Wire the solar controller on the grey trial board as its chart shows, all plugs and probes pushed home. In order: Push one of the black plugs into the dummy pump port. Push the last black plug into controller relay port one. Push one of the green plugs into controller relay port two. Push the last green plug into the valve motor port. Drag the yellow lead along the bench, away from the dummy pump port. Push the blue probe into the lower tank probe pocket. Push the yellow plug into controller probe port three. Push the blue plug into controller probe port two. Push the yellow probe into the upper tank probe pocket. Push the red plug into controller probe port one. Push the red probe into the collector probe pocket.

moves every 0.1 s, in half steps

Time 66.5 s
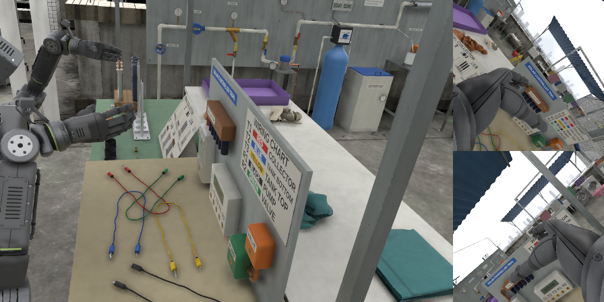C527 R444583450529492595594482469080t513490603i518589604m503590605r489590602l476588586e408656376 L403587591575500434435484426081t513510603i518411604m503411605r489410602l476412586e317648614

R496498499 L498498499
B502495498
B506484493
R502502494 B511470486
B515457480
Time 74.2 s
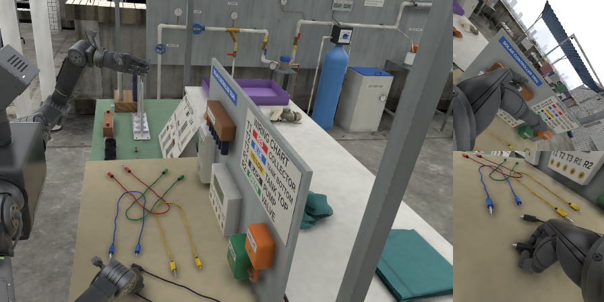C527 R446720447459589520561511579007t515525591i515553591m505536563r492534556l482533551e412683356 L434587557568500427428484433081t513510603i518411604m503411605r489410602l476412586e351648589

Rt500502499i501495500
Rt500503498i501496498m500500499r500500499l500500499
Rt501510496i502490495m500500498r500500497l500500498
Rt502517491i503484490m500500497
R498496500t501512494i501489494m500500497l501500498
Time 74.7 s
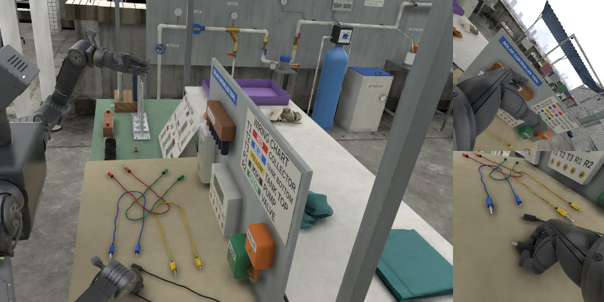C527 R446720447458589519561511579003t515527590i516548590m505536560r492534554l482533549e412683356 L434587557568500427428484433081t513510603i518411604m503411605r489410602l476412586e351648589

R498486500t501510496i501492497m500500497r500500498l501500498
R500474500500502502500t500507497i501494498m500500497r500500498
R508460499501508504500r500500498l500500498
R518454501501520508500m500500497r500500498l500500498
R532462504501536514500t501508496r500500498
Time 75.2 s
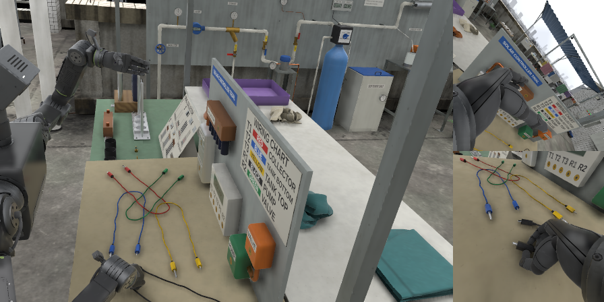C527 R447715447457588521564512576003t514527590i515549591m505536556r492534551l482533546e414682356 L434587557568500427428484433081t513510603i518411604m503411605r489410602l476412586e351648589

R545476508500550520500
R553486510500558522500m500501498r500500498l500500498
R557492511502562525500e516516523
R557492509502564525500r500501498l500501498e521508520
R557494509502566525500i501493496e528498515
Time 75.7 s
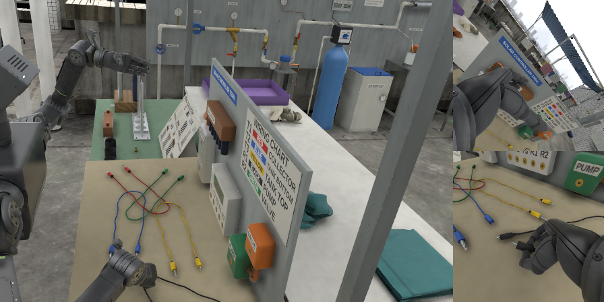C527 R458711450455581539585524547004t514527590i515549591m505537553r492534548l482533544e417685359 L434587557568500427428484433081t513510603i518411604m503411605r489410602l476412586e351648589

R557492509500566524500t502510495i502491495e532496516
R557492511500566524500t502512494i502490494r500501499l500501499e538494517
R557492511502564525500t502514493i503488494e541488518
R555492510502564525500t501515491i502487492e546482517
R555492510502564525500t501517490i503486491r499501500e547478519
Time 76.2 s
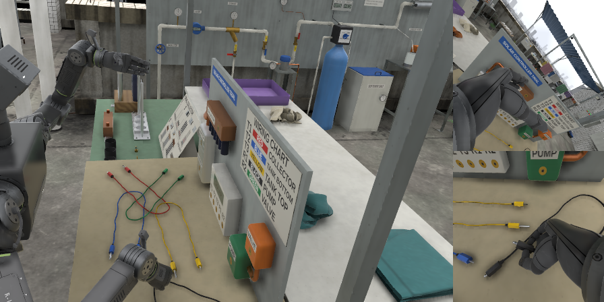C527 R470709453464573558591541506003t515527590i515548591m505537553r492535547l482535542e424683363 L434587557568500427428484433081t513510603i518411604m503411605r489410602l476412586e351648589

R555492510499566526500e551476522
R555492510499566526500t502516491e553476524
R555492510499566526500i503485491r500501500e554474528
R555492512502564525500e553472530
R555492512502564525500e553470532
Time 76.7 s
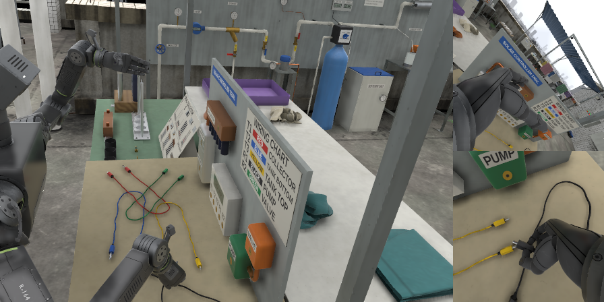C527 R482708456480568571575557467003t515527590i515549591m505537553r491536547l482535542e435678368 L434587557568500427428484433081t513510603i518411604m503411605r489410602l476412586e351648589

R555492512500564524500e554468536
R555490512500566524500e554468540
R555490512500566524500e555462543
R555490512500566524500e556452541
R555490512499564526500e557442543
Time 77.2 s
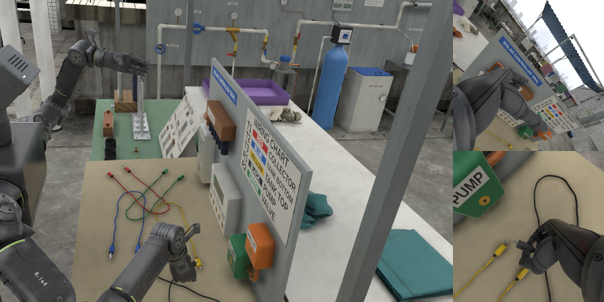C527 R494707459502566575542567439003t515527590i515548591m505537553r491536547l482535542e446671375 L434587557568500427428484433081t513510603i518411604m503411605r489410602l476412586e351648589

R555490512500562524500e555438545
R555490512500554520500e546450547
R554492514501544516500e540456548
R553494512500528510500e532464545
R549496511e526468537
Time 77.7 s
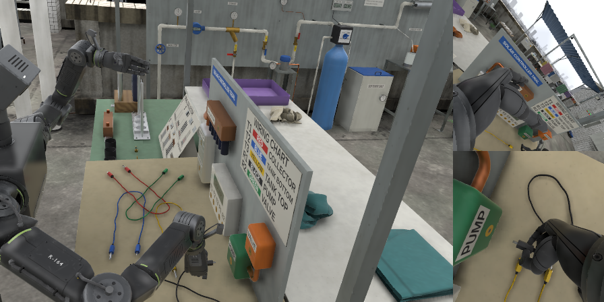C527 R506705462519568571508571430003t515527590i515548591m505537553r491536547l482535542e455660384 L434587557568500427428484433081t513510603i518411604m503411605r489410602l476412586e351648589

R537496509500506502500e519472528
R528496505e513478519
Rt501514493i503487492m500500499
R506498499t500509496i502491495r500500499
Rt500506497i502493497
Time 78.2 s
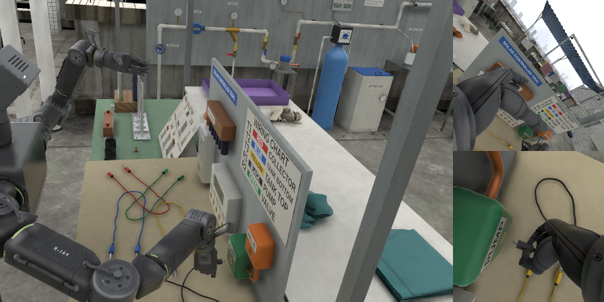C527 R512705463520568571506571430003t515527590i515549591m505537553r491536547l482535542e458656388 L434587557568500427428484433081t513510603i518411604m503411605r489410602l476412586e351648589

hold
hold
Rt501508496i500494496
hold
R496498497
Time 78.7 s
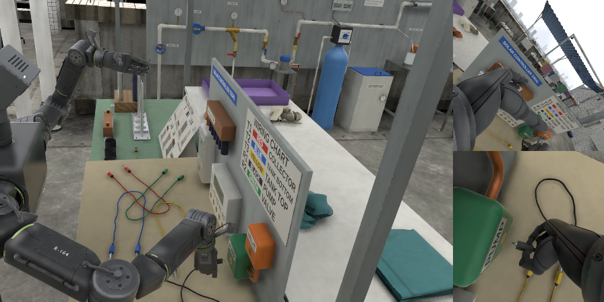C527 R512705463520568571506571430004t515526590i516548591m505537552r492536546l482535542e458656388 L434587557568500427428484433081t513510603i518411604m503411605r489410602l476412586e351648589

hold
hold
hold
R508500499500504500500
R516500501502506502500e507492516
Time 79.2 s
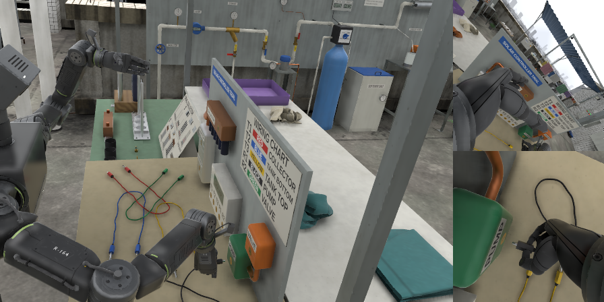C527 R513705463521568570505571430004t515526590i516549590m505537552r492536546l482535542e458656388 L434587557568500427428484433081t513510603i518411604m503411605r489410602l476412586e351648589

R522498502e509482516
R520498502e509482516
R516498503500502500500e509484516
R514498503e508484514
hold
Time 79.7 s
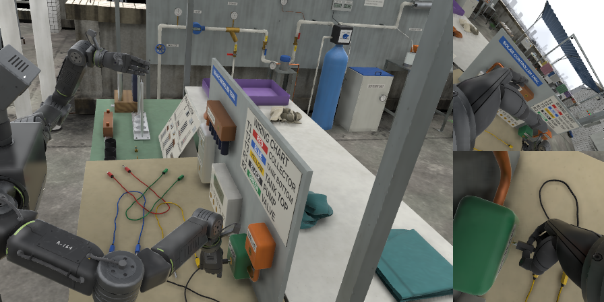C527 R517705464521568570503571430004t515526590i516549590m505537552r492536546l482535542e460653391 L434587557568500427428484433081t513510603i518411604m503411605r489410602l476412586e351648589

hold
hold
Ri501493497
hold
hold
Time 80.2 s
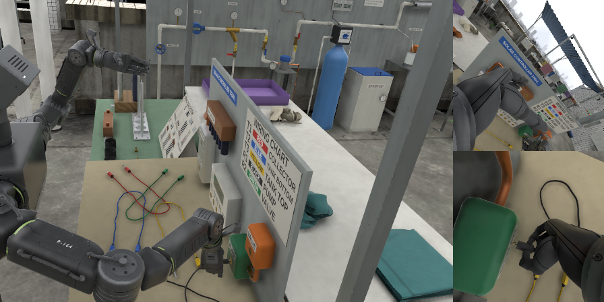C527 R517705464521568570503571430004t514527590i516549590m505537552r492536546l482535542e460652392 L434587557568500427428484433081t513510603i518411604m503411605r489410602l476412586e351648589

R502498500t502513494i501489494m500500501r500500501l500500501
R506498501t503517491i503485491e504490509
R508498503t503519489i501483489e506484511
R508496503t504522487i499481487e506484511
R508496503t505522486i503479485r500500499e506484511
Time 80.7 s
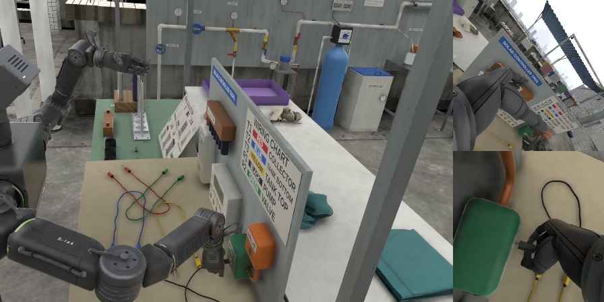C527 R518705465521568570503571430001t512529589i516549591m505537553r492536547l481535543e461651393 L434587557568500427428484433081t513510603i518411604m503411605r489410602l476412586e351648589

R510496502m500500499e506484511
R512496502e506486513
R514496503e506486513
R513496505
R513496505
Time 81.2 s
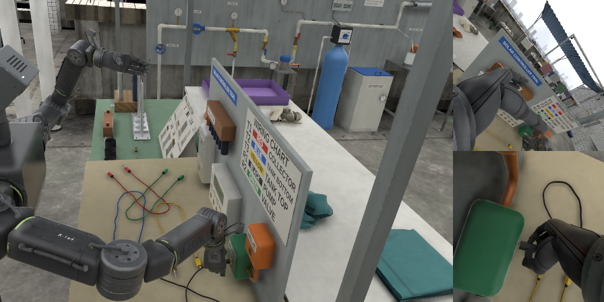C527 R519705465521568570503571430001t511530589i516549591m505537552r492536547l481535543e461648394 L434587557568500427428484433081t513510603i518411604m503411605r489410602l476412586e351648589

R515496505
R517496505t507521487i505477484
hold
hold
hold
hold
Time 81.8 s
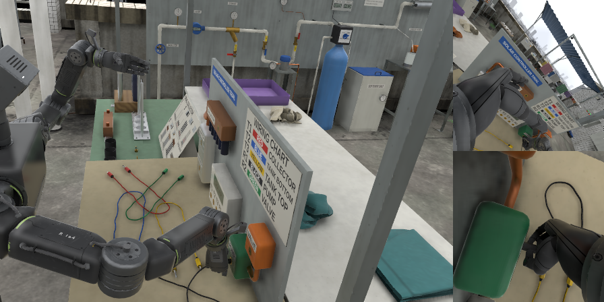C527 R520705466522568570502571430000t510530589i515549592m505537552r492536547l481535543e462648396 L434587557568500427428484433081t513510603i518411604m503411605r489410602l476412586e351648589

hold
R500496500t506517491i504481488
R496496499t502506498i501493497
R494496499t500499500i500500501
R494494497t500499500i500501500
R486486487t500498499i500501499
